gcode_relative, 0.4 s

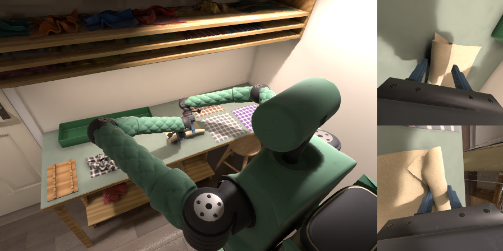R 763 -175 32, -66 7 -75, -75 6 66, 34. L 781 -58 36, 43 -4 -90, 90 -8 43, 60. Base. Camera -77 426 1045, 61 -41 -68, -52 -85 4

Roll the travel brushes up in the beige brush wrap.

T1 G91 G1 X-0.1 Y0.4 Z2.3 A1.0 B12.5 C0.0 S31.7
T2 G91 G1 X0.1 Y-9.6 Z1.3 A-1.0 B-11.4 C0.1 S59.7
